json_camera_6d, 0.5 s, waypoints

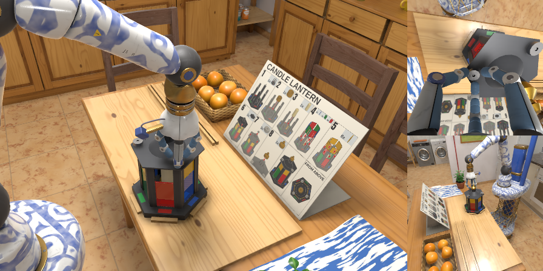R -62 49 833, -8 72 69, -5 -69 72, 27, tips 0 -22 146, 19 10 147, -18 10 147. Base. Camera 763, 3 -79 -61
{"arm": {"position": [-0.062, 0.049, 0.833], "rotation": [-0.995, -0.022, -0.097, -0.055, -0.692, 0.720], "gripper": 0.027, "thumb": [0.000, -0.022, 0.146], "index": [0.019, 0.010, 0.147], "middle": [-0.018, 0.010, 0.147]}, "base": [0.000, 0.000, 0.000]}

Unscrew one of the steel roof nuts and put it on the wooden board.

{"arm": {"position": [-0.061, 0.049, 0.834], "rotation": [-0.504, -0.623, 0.598, 0.860, -0.297, 0.416], "gripper": 0.027, "thumb": [0.000, -0.022, 0.146], "index": [0.019, 0.010, 0.147], "middle": [-0.019, 0.010, 0.147]}, "base": [0.000, 0.000, 0.000]}
